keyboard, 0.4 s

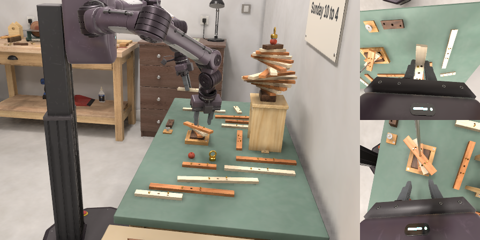R 102 511 1377, -7 94 35, 98 0 20, 44. L 50 464 1723, 26 96 -7, 27 0 96, 23. Base. Camera 627, 1 34 94, 100 -2 0

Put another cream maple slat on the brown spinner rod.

R> d87 f29 s8 i19 e13 j1 L> d3 r48 s84 e3 x23
